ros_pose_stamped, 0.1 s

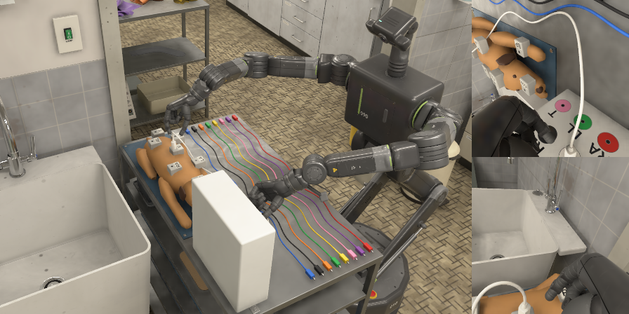R 697 -342 170, 32 31 -89, 73 -68 3, 14, tips 16 26 124, 15 67 125, 7 43 71, -10 40 62, -22 39 58. L 710 124 142, 86 18 -49, 5 91 41, 14, tips 15 -26 124, 15 -68 125, 7 -43 72, -10 -40 62, -21 -39 58. Base. Camera 1389 915 1141, -48 -64 -60, -81 58 4
right_pose: {position: {x: 0.6968, y: -0.3418, z: 0.1700}, orientation: {x: -0.891, y: -0.392, z: -0.216, w: 0.079}}
right_gripper: {position: 0.0136}
right_thumb: {thumb_x: 0.0159, thumb_y: 0.0265, thumb_z: 0.1243}
right_index: {index_x: 0.0154, index_y: 0.0672, index_z: 0.1253}
right_middle: {middle_x: 0.0065, middle_y: 0.0429, middle_z: 0.0709}
right_ring: {ring_x: -0.0100, ring_y: 0.0400, ring_z: 0.0621}
right_little: {little_x: -0.0215, little_y: 0.0394, little_z: 0.0579}
left_pose: {position: {x: 0.7104, y: 0.1242, z: 0.1418}, orientation: {x: 0.124, y: 0.853, z: 0.172, w: 0.477}}
left_gripper: {position: 0.0142}
left_thumb: {thumb_x: 0.0155, thumb_y: -0.0264, thumb_z: 0.1239}
left_index: {index_x: 0.0148, index_y: -0.0678, index_z: 0.1250}
left_middle: {middle_x: 0.0066, middle_y: -0.0433, middle_z: 0.0718}
left_ring: {ring_x: -0.0097, ring_y: -0.0397, ring_z: 0.0620}
left_little: {little_x: -0.0213, little_y: -0.0395, little_z: 0.0577}
base: {forward: 0.0000, left: 0.0000, turn_left: 0.000}

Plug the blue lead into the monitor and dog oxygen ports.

right_pose: {position: {x: 0.6829, y: -0.3571, z: 0.1804}, orientation: {x: -0.891, y: -0.421, z: -0.164, w: 0.044}}
right_gripper: {position: 0.0131}
right_thumb: {thumb_x: 0.0156, thumb_y: 0.0267, thumb_z: 0.1243}
right_index: {index_x: 0.0149, index_y: 0.0667, index_z: 0.1253}
right_middle: {middle_x: 0.0065, middle_y: 0.0436, middle_z: 0.0729}
right_ring: {ring_x: -0.0101, ring_y: 0.0400, ring_z: 0.0635}
right_little: {little_x: -0.0211, little_y: 0.0395, little_z: 0.0586}
left_pose: {position: {x: 0.6892, y: 0.1223, z: 0.1521}, orientation: {x: 0.057, y: 0.858, z: 0.192, w: 0.473}}
left_gripper: {position: 0.0143}
left_thumb: {thumb_x: 0.0158, thumb_y: -0.0258, thumb_z: 0.1239}
left_index: {index_x: 0.0147, index_y: -0.0670, index_z: 0.1254}
left_middle: {middle_x: 0.0066, middle_y: -0.0434, middle_z: 0.0736}
left_ring: {ring_x: -0.0098, ring_y: -0.0392, ring_z: 0.0641}
left_little: {little_x: -0.0209, little_y: -0.0396, little_z: 0.0584}
base: {forward: 0.0003, left: 0.0000, turn_left: 0.000}
